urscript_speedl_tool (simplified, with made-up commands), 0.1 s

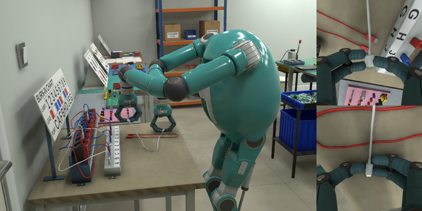R 2 589 1507, -1 100 1, -99 -1 12, 9, tips 0 -14 129, 12 12 130, -12 12 130. L -160 508 1452, -4 99 11, -94 0 -34, 11, tips 0 15 129, 12 -13 130, -12 -12 131. Base. Camera 587, -1 29 96, 100 4 0

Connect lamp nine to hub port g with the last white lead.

right: speedl(in_tool([0.000, 0.000, 0.000, 0.00, 0.00, 0.00]), a=5)
right: rq_move(244)
right: set_thumb([0.000, -0.014, 0.004])
right: set_index([0.000, 0.000, 0.000])
right: set_middle([0.000, 0.022, 0.004])
left: speedl(in_tool([0.000, 0.000, 0.000, 0.00, 0.00, 0.00]), a=5)
left: rq_move(255)
left: set_thumb([0.000, 0.000, 0.000])
left: set_index([0.000, 0.000, 0.000])
left: set_middle([0.000, 0.000, 0.000])
set_base([0.000, 0.000, 0.00])
